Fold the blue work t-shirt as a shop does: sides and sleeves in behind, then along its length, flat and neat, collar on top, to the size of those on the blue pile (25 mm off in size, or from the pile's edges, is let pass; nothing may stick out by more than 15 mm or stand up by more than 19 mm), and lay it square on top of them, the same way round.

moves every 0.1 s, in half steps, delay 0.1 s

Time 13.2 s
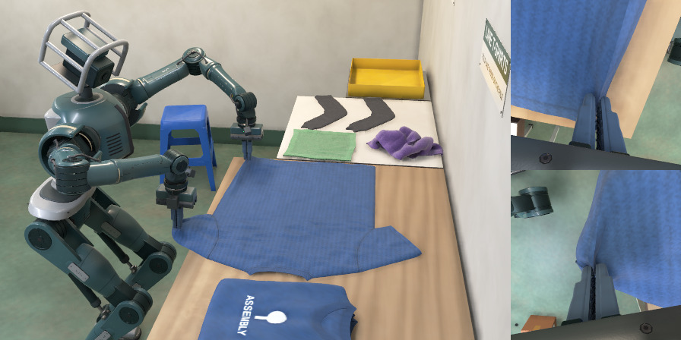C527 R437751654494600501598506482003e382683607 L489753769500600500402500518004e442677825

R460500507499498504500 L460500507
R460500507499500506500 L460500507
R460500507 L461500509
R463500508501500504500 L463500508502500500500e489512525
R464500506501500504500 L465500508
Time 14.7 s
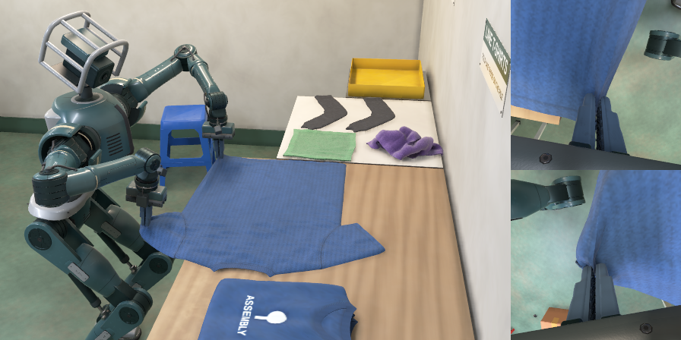C527 R413751658487599502598513482003e369688603 L464753774500600500402500518004e432678839

R500500500
hold
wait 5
R500498500
R504490499 L502498500
R508482498500500502500 L504496499500500502500
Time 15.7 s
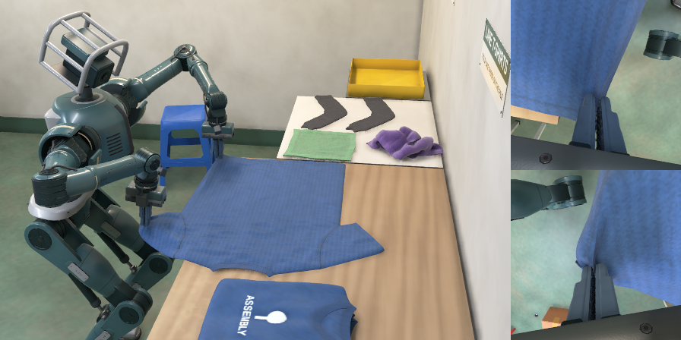C527 R413751658486599502597514482003e369688603 L464753774500600500402500518004e432678840

R512476497e507482505 L506492499
R514472497501500504500 L506492499501500504500
R516468497 L506490499501500504500
R518466498501500504500 L506490499501500504500
R520466498 L508490498501500504500
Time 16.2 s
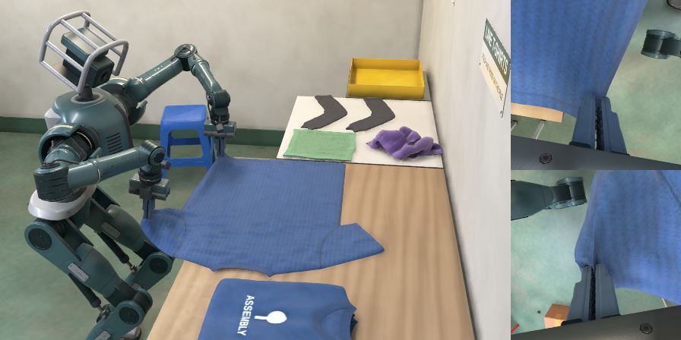C527 R417744657484599503597516482003e371684604 L465751773497600501402497518004e433677838

R523464495501498504500 L508490498501500506500
R527460494 L510488500501500506500
R528460496501500504500 L510486498499500506500
R530458496 L512484497501500504500
R534460495499500504500 L514484497501500504500
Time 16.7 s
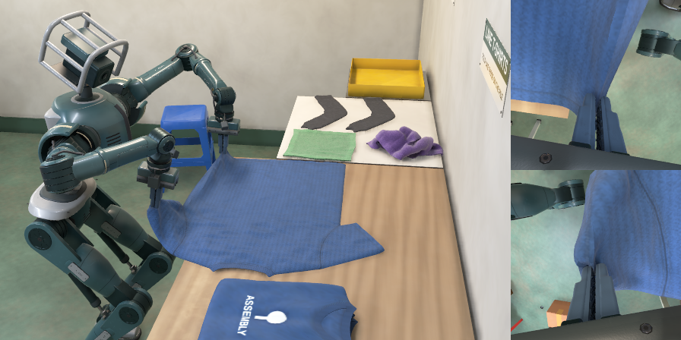C527 R423734656481598504597519483003e375680606 L467748773492600501402492517004e434676836

R537460492e524472517 L514484499501500504500
R540462493501500504500e527472519 L514486499501500506500e505492487
R543464493 L516488497e507490484
R545468492501500504500 L518488496501500504500
R545472492501500504500 L518490498501500506500
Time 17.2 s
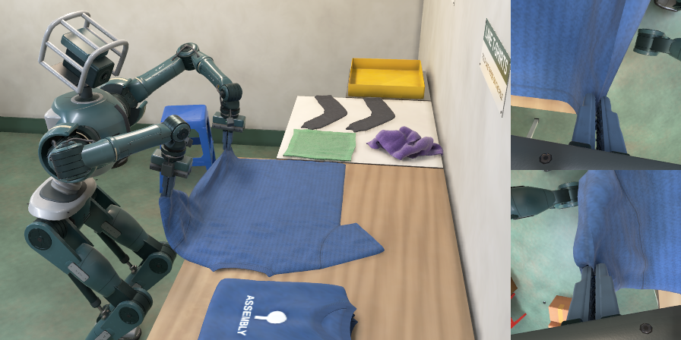C527 R434724654479598504596522483003e382674610 L471744772488599502402488517004e436675833

R545476492501500504500 L518490498501500506500
R547480490 L518492496501502504500
R547482492500500502500 L516492497501500504500
R545484492501500504500 L516494497501500504500
R543488493 L516496499501500504500
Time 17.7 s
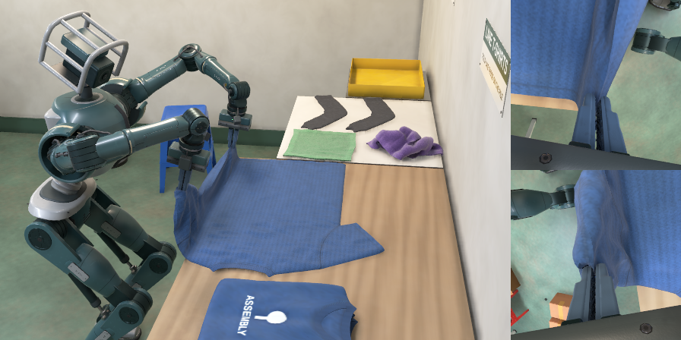C527 R446718652475597505595525483003e391671616 L476742772483599503403483517004e439674829

R541492493500500502500 L516498499501500504500
R539494491500500502500 L516498497501500504500
R538494494e528492525 L514498497
R534496495500500502500 L512498497500500502500
R530496496 L510498500501500504500
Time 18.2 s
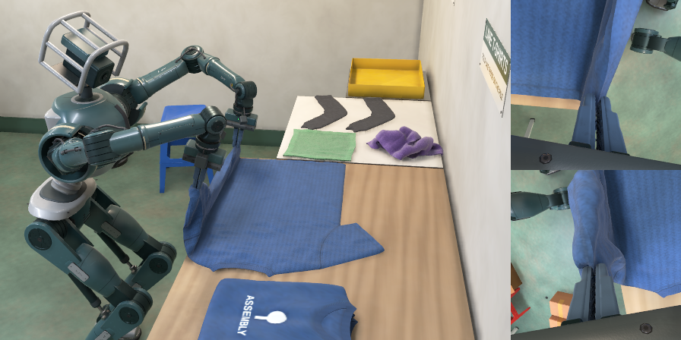C527 R456716651473596505595527483003e399670622 L480741771481598504403480517004e441675826

R523500495498500502500 L510500498
R516500497 L506500499
hold
hold
hold
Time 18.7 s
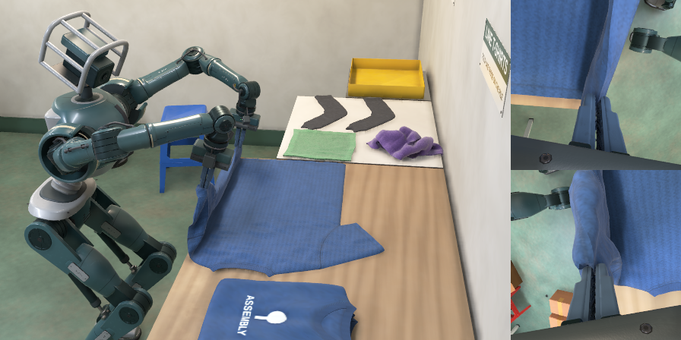C527 R460715650472596505594528483003e404669626 L481741771479598504404479517004e442675824

hold
hold
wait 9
R498500500 L498500500
R494500501 L496500501 B502500500
R492500502 L492500502 B504500500
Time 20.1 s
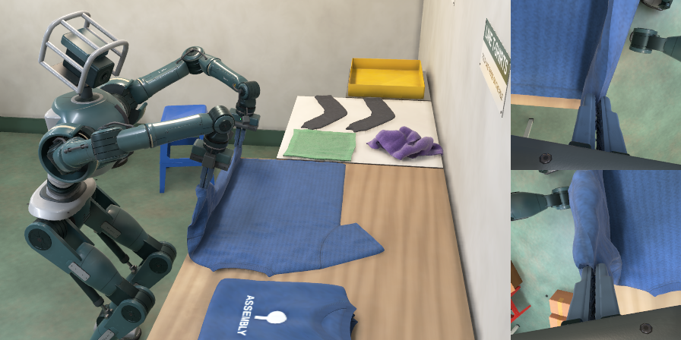C527 R460715650472596505594528483003e404669625 L481741771479598504404479517004e442675824

R490500502 L490500502 B505500500
R488500503 L486500503 B506500500
R484500501 L484500503 B508500500
R482500502 L482500504 B510500500
R480500504 L480502504 B511499500
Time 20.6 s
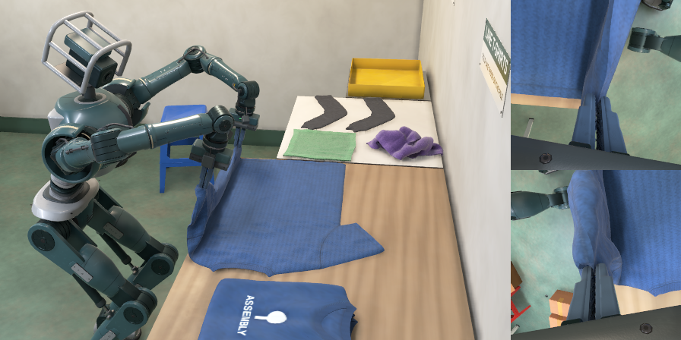C527 R460715650472596505594528483003e404669623 L481741771479598504404479517004e443675825

R477498507 L477500505 B512499500
R475498506 L475500506e489494515 B512500500
R475500506 L475500506e487492515 B513500500
R473500506 L471500506e487494517 B515500500
R470500504 L471500506 B516500500
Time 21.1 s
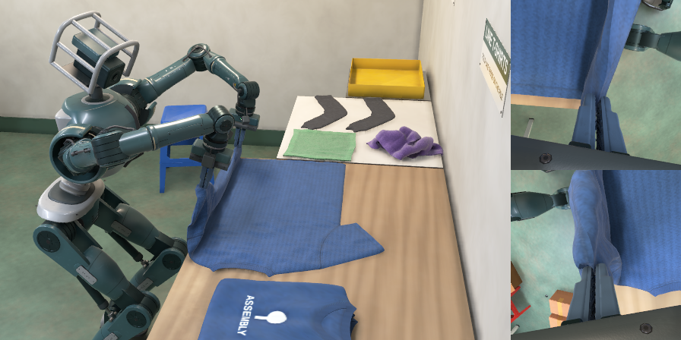C527 R460715650472596505594528483003e406669619 L481741771479598504404479517004e447674828

R468500505 L471500506 B516500500
R467500507 L467500507 B516500499
R467500507 L467500507 B517499499
R467500507 L467500507 B518499500
R466500505 L467500507 B518500500
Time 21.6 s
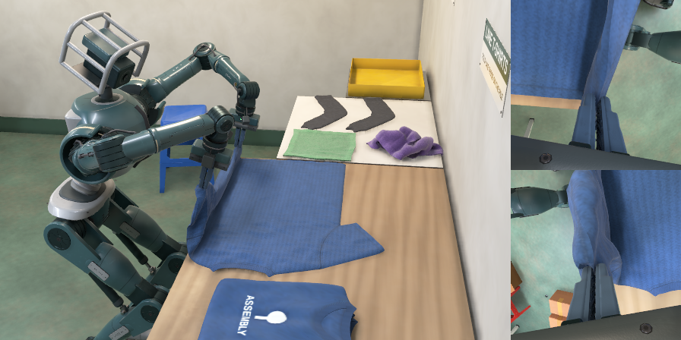C527 R460715650472596505594528482003e408670613 L481741771479598504404479517004e452674831

R464498506e475498489 L465500508 B517500500
R467498507e476496491 L467500507 B517500500
R467500507 L467500507 B517500500
R469500507 L469500507 B517500500
R469500507 L469500507e485496514 B517499500
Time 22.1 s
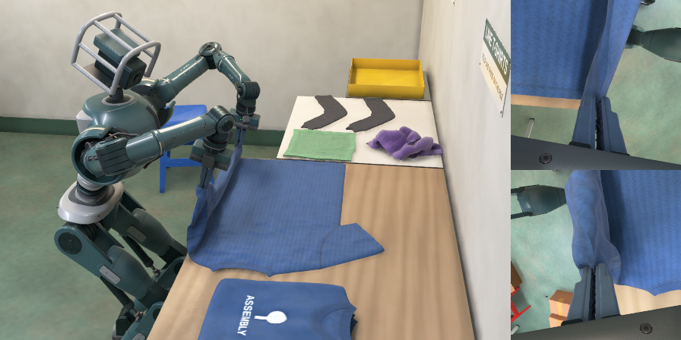C527 R460716650472596505594528482003e411670608 L482741771479598504404479517004e457675834

R468500505 L469500507 B516499500
R470500504 L470500504 B515500499
R473498506 L473500506 B514500500
R475498508 L475500506 B514500500
R477500505 L477500505 B513500500
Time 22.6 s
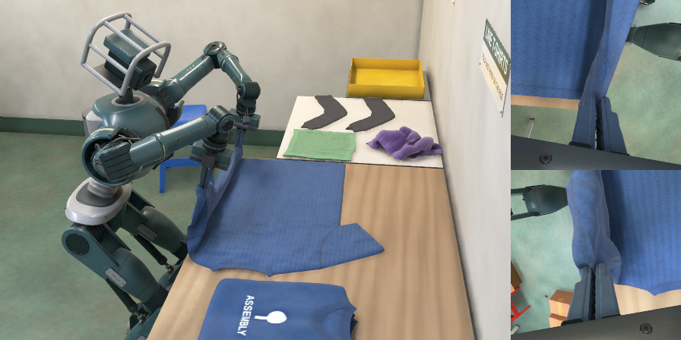C527 R460715650472596505594528483003e414671604 L482741771479598504404479517004e462675836

R476500503 L477500505 B511500499
R480500504 L480500504 B510500500
R482500504 L482500504 B509500500
R486500503 L486500503 B508500500
R488500503 L488500503 B506500500
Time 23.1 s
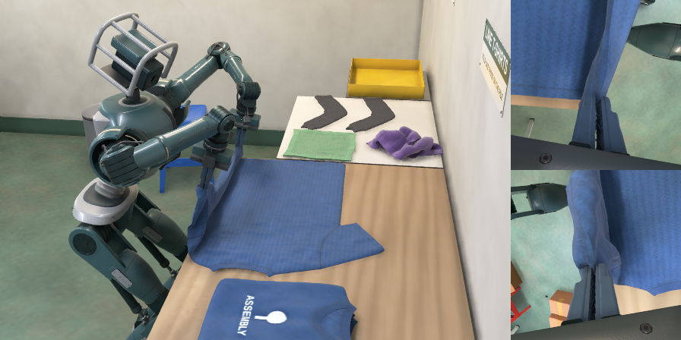C527 R461715650472596505594528482003e416673601 L482741771479598504404478517004e465676838

R490500502 L490500502 B505500500
R492500502 L492500502 B503500500
B502499500
hold
hold
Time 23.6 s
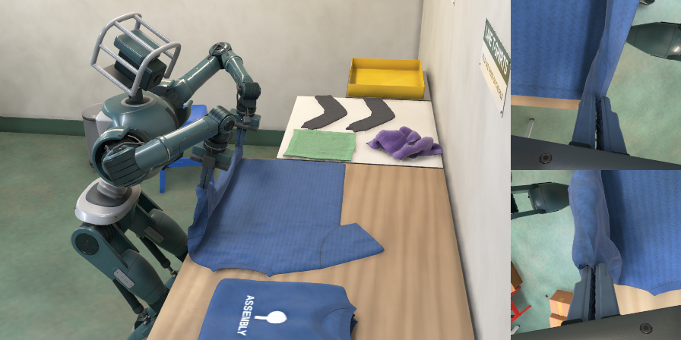C527 R460715650472596505594528482003e417673600 L482741770479598504404478517004e466676838

hold
hold
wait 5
R510500498500500502500 L502500500500500502500
R522500497 L506500501501500504500
R530500496501500504500 L511500502501500506500
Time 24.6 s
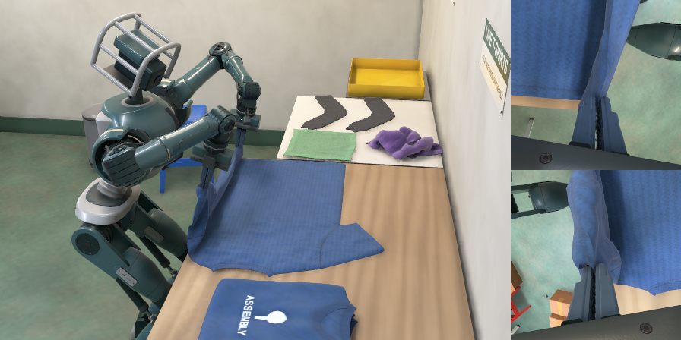C527 R461715649472596505594529482003e418673600 L482741770478598504404478517004e467676838

R534500497 L511500502502500508500
R536502494501500504500 L510500500502500508500
R538502494501498504500 L512502499502500508500
R540502493501498504500 L514502499502500508500
R542502495501500504500 L515502501502500510500
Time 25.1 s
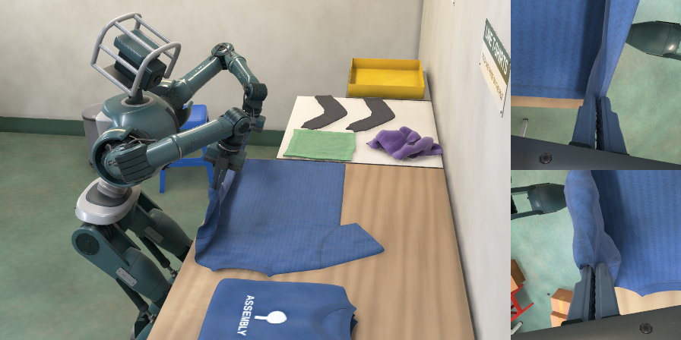C527 R470716648468595506593532483003e425672603 L485741770472596505406472517004e469676836

R543506493501500506500 L514502499500500510500
R543512493502500508500e537494521 L514502499500500510500
R543518493502500508500 L514504497502500510500
R543524493502500508500 L514506499503500512500
R543530491502500508500 L516508497503500512500
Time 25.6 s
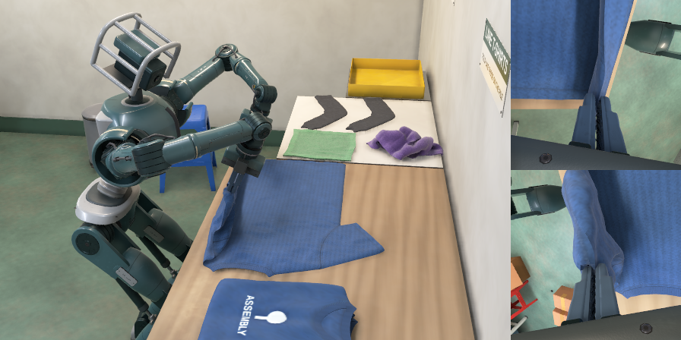C527 R481718646463593507591538484003e434671608 L488742770464593506408463516004e473676832

R541530491500500508500 L516510497503500512500
R540532493500500508500 L514510497503502512500
R540534493502500508500 L514510499501502512500
R538536494502500508500 L514510499503500512500
R536538494502500508500 L512512497503500512500
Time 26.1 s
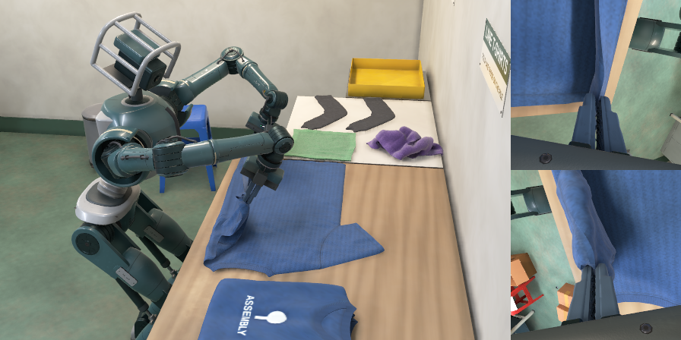C527 R492726644456589508588545484003e445675614 L492744770454588508413453516004e478678827

R532540495502500508500 L512512497503500512500
R529540494502500508500 L512512497503500512500
R525540494501500506500 L510512500503500512500
R523540495501500506500 L510512498502500510500
R521538495501500506500 L510512500502500510500
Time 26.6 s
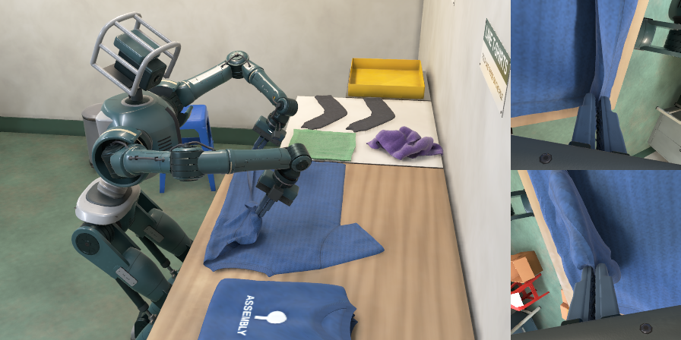C527 R500736643450586509585551485003e455682620 L495748769445583510418444515004e482681822

R518538498502500508500 L508512500502500510500
R516536499501500506500 L506512499500500510500
R514536497501500506500 L506510499502500508500
R512532497501500504500 L506510499502500508500
R510532498499500504500 L506510501502500508500
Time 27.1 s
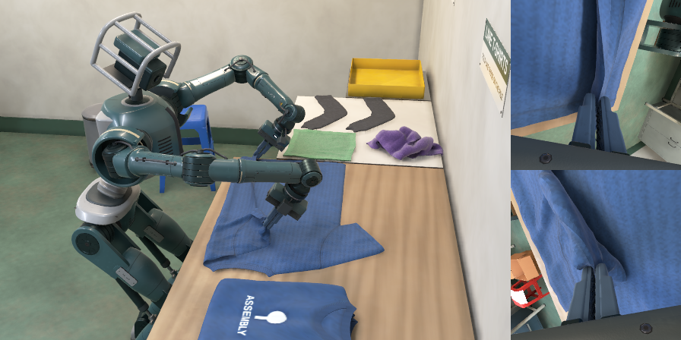C527 R505746642445583510581556485003e461689626 L497751769438578511423437514004e486684818

R508528498499500504500 L504508501501500506500
R506524499 L504506499501500506500
R504514499 L502504500
R502506500
hold
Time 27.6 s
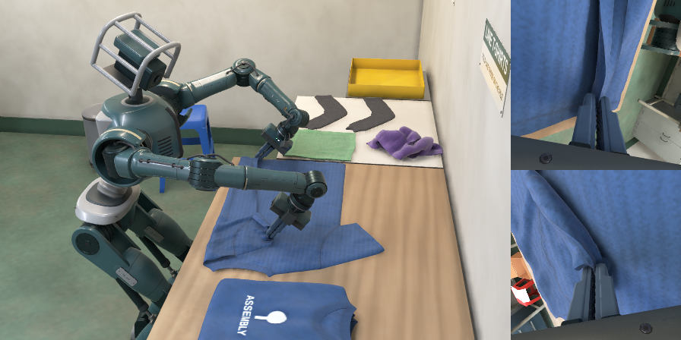C527 R507752642442581510580558485003e464694629 L499753769434574512427433513004e487686816

R500500500
R500500500500500502500
hold
R496496501500500500500 L498498500
R486484503499500496500e486472483 L494494499500500498500
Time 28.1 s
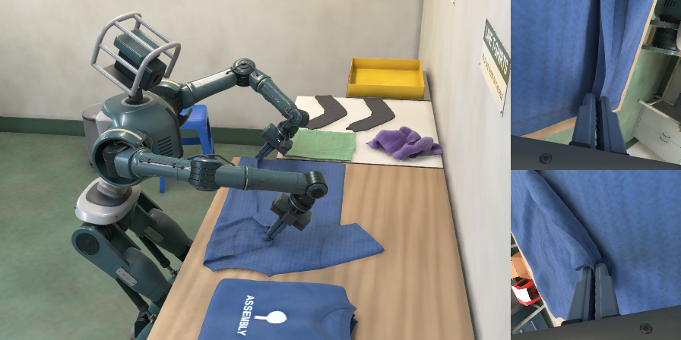C527 R507752642442581510579559485003e465694630 L499753769434574512427433513004e487686816

R477470505499500494500e473462469 L490490500499500496500e492484508
R466460505498500492500 L486486503499500494500
R460456507500500492500 L482484504499500494500
R455452508500500490500 L480484502499500494500
R449450511498500490500 L478484503499500494500
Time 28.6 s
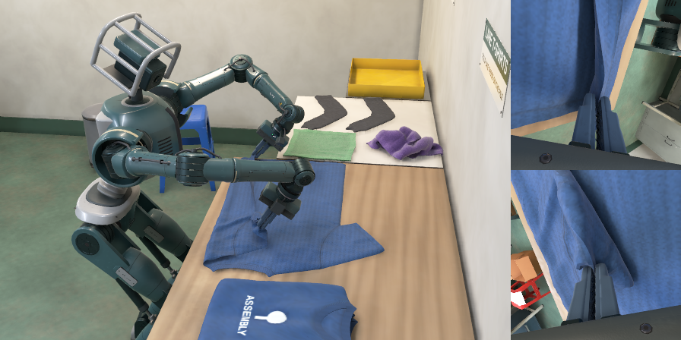C527 R499744643447585509583553485003e457686621 L495750769437577511424436513004e485683819

R445450510498500490500 L476484503498500492500
R439452511498500490500 L477486505498500492500
R435454512497500488500e434470461 L475488506498500492500
R433458513497500488500e433472465 L475490506498500492500
R431462513499500488500 L474490504498500490500
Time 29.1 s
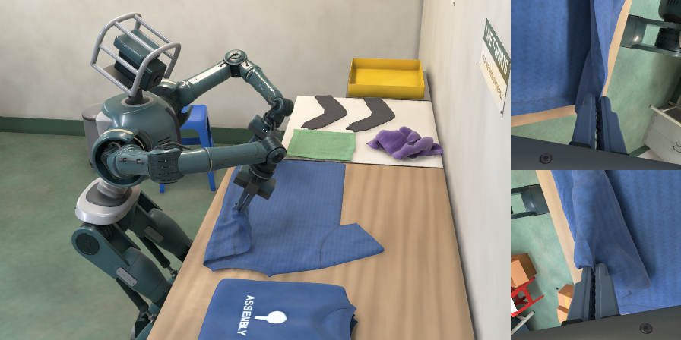C527 R484732646457590507589544484003e441677610 L489746770443582510420442514004e480680825

R431466511498500490500 L474490504498500490500
R433470511498500490500 L476492503500500492500
R435472512498500490500 L478494503500500492500
R439478511498500490500 L478496503498500492500
R445482510498500492500 L480496504498500492500
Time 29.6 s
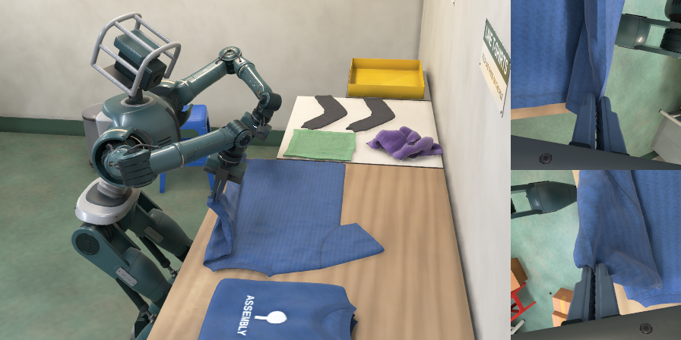C527 R466724649467594506593534483003e425675602 L483744771450586509415449515004e475678830

R453486508499500494500e461500488 L484498503499500494500
R466490505499500496500 L488498503
R494498501500500500500 L498500500
R522506497501500504500 L506500499500500502500
R538512494501500506500 L514502497501500504500
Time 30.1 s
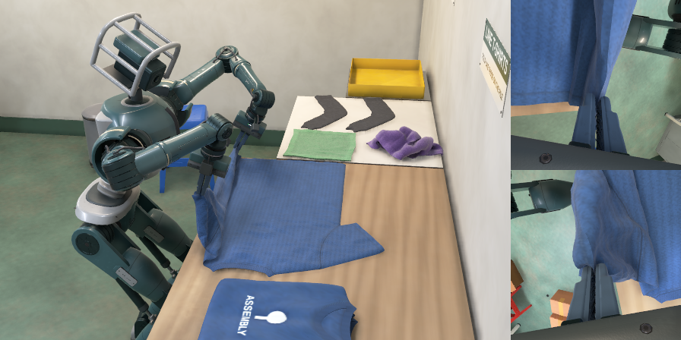C527 R458721650470595505594530483003e417675599 L480743772453588508413452515004e473678833

R541514493501500506500 L514502499501500506500
R543516493501500506500 L514504499501500506500e511496485
R547520492502500508500 L516506497501500506500
R549524491502500508500 L518506496501502506500
R551526491502500510500 L518506498502500508500
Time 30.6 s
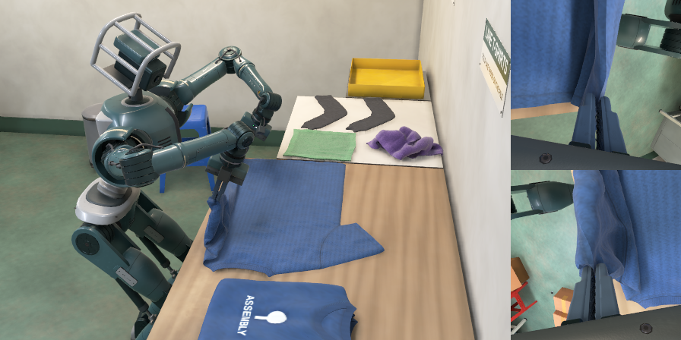C527 R470726648463593506591537483003e426675602 L484744771449585509416448515004e475678830

R551526491502500510500 L520506498502500508500
R549530491502500510500e546502525 L520508496500500508500
R549532489502500510500 L520508496502500508500
R547534492502500510500 L518508498502500508500
R543536493502500510500 L518510498502500508500
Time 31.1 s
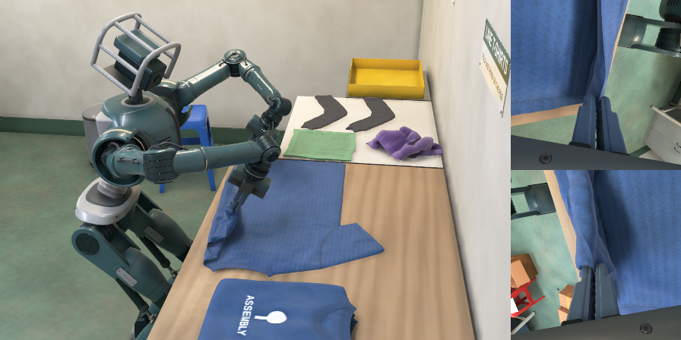C527 R483733646455589508588546484003e439676608 L489746770443581510420442514004e479680826

R540538493503500512500 L516512497501500506500
R537540492503500512500 L516512497501500506500
R536540494503500512500 L516514499501500506500
R532538495500500510500 L514514499501500506500
R528538496500500510500 L512514497501500506500
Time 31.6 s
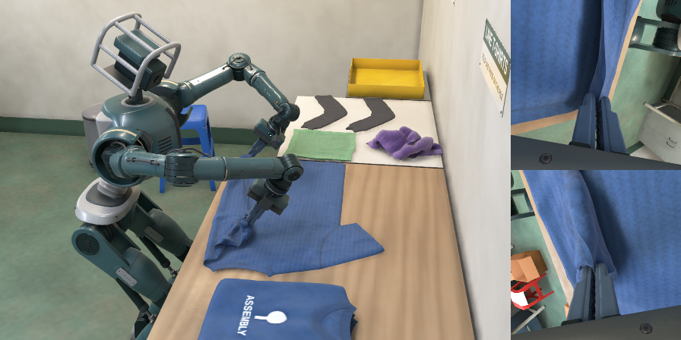C527 R493743644446583510582555485003e451683615 L493749770438578511423437513004e483682821

R523536495502500508500 L512512497501500506500
R521534495502500508500 L512510499501500506500
R518528496501500506500 L508510500
R514524497501500506500 L506508499499500504500
hold
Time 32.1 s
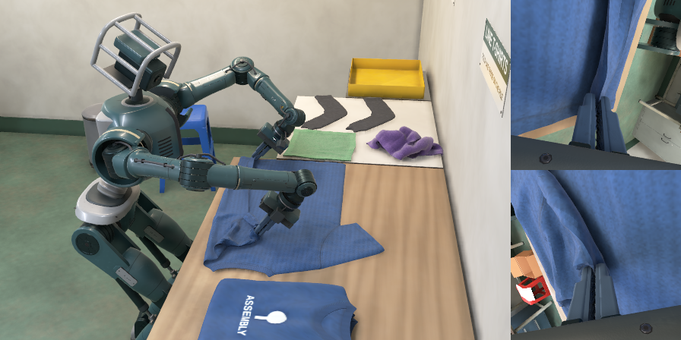C527 R499751643440579511578561486003e459690622 L496752769435575512426434513004e486685818

R502504500 L502502500
hold
R500500500
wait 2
R496488501500500498500 L496496501500500498500
R492478502499500494500 L494492501499500496500
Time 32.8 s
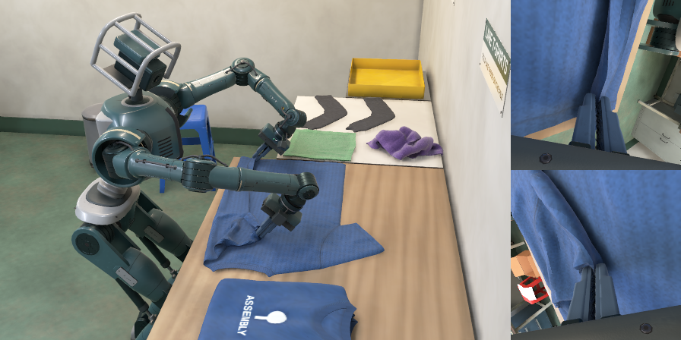C527 R499753643439579511577562486003e460692624 L496753769434574511427433513004e486685817

R488468503498500492500 L492488500499500494500
R484466503499500494500 L492490500501500494500
R482464504499500494500e475468481 L490488502501500494500e490484508
R480462504498500492500e471466480 L488488503499500494500e488484513
R477460505498500490500e466468477 L486486503499500494500
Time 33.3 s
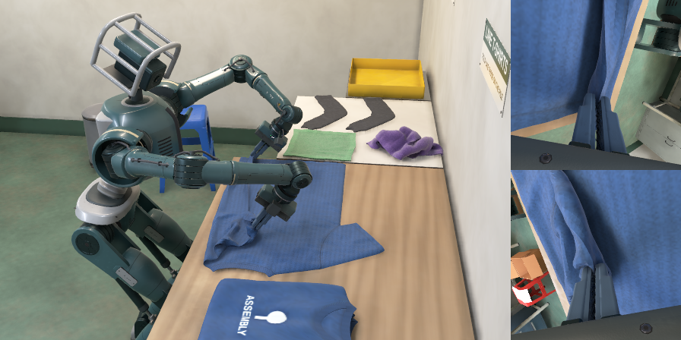C527 R496745644444582510581557485003e455686619 L494750769438577511424437513004e484683820

R473460506498500490500e464472475 L486488503498500492500
R471460506498500490500e458472474 L486488503498500492500
R467458507499500488500 L484488501498500492500
R463460508499500488500 L482488502498500492500
R460460507498500490500 L482488502498500490500
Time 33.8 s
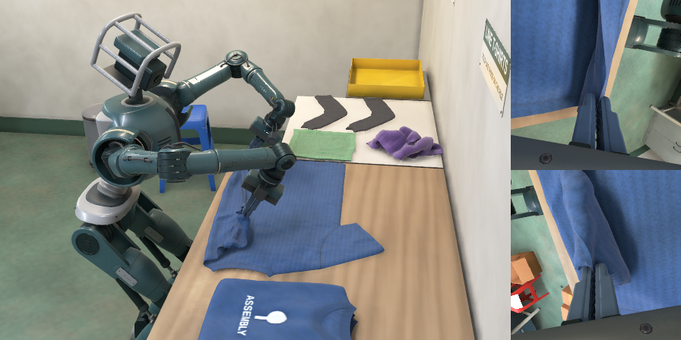C527 R489735645452588508586548485003e445678612 L491747770443582510420442514004e481680824

R457460507498500490500 L480488504498500490500
R453460510498500490500 L480488504498500490500
R447462512498500492500 L478490503498500490500
R445464510498500492500 L478490503498500490500
R441468511498500492500e447486481 L479492505500500490500
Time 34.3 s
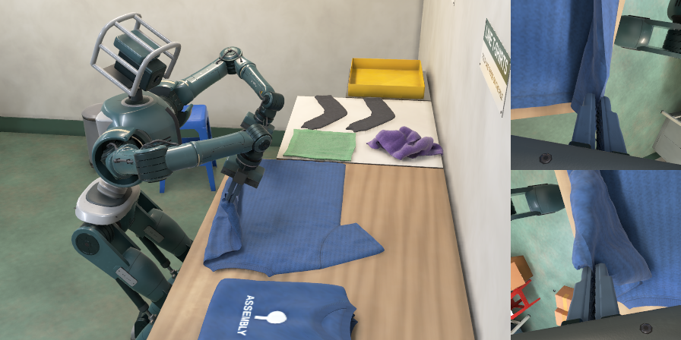C527 R477725648461592507590540484003e433674606 L485744771451587508415450515004e476678830

R439472513498500490500e447492481 L479494505500500492500
R439480513498500490500e449500481 L478498503498500492500
R439488513498500492500 L480500502498500492500
R437496514 L480500504498500492500
R437500514 L480502504498500492500e483496514
